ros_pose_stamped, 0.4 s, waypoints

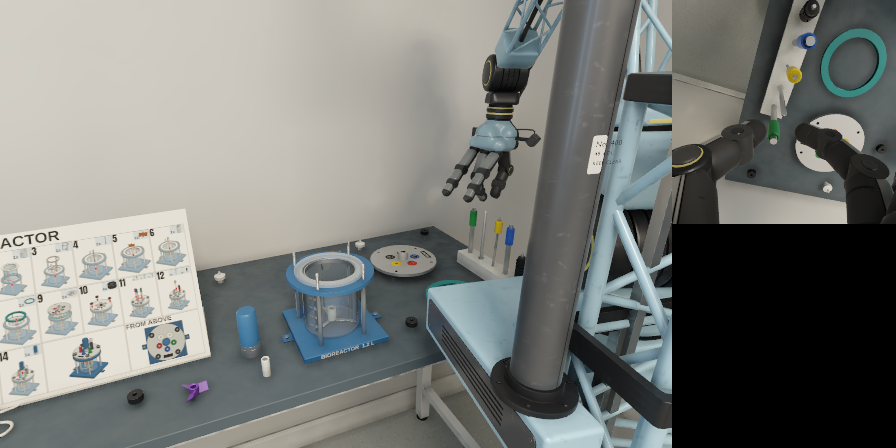R 522 -68 221, -2 5 -100, -44 90 6, 28, tips 0 -30 176, 30 124 157, 0 21 177, -30 125 157. Base. Camera -378 473 535, 92 -15 -37, -18 -98 -4
pose: {position: {x: 0.5224, y: -0.0684, z: 0.2208}, orientation: {x: 0.226, y: -0.974, z: -0.028, w: 0.005}}
gripper: {position: 0.0279}
thumb: {thumb_x: 0.0000, thumb_y: -0.0300, thumb_z: 0.1761}
index: {index_x: 0.0303, index_y: 0.1242, index_z: 0.1570}
middle: {middle_x: 0.0000, middle_y: 0.0212, middle_z: 0.1774}
ring: {ring_x: -0.0303, ring_y: 0.1251, ring_z: 0.1566}
base: {forward: 0.0000, left: 0.0000, turn_left: 0.000}

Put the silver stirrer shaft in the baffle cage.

pose: {position: {x: 0.5219, y: -0.0673, z: 0.2138}, orientation: {x: 0.226, y: -0.974, z: -0.027, w: 0.005}}
gripper: {position: 0.0259}
thumb: {thumb_x: 0.0000, thumb_y: -0.0260, thumb_z: 0.1757}
index: {index_x: 0.0303, index_y: 0.1252, index_z: 0.1570}
middle: {middle_x: 0.0000, middle_y: 0.0237, middle_z: 0.1786}
ring: {ring_x: -0.0303, ring_y: 0.1253, ring_z: 0.1560}
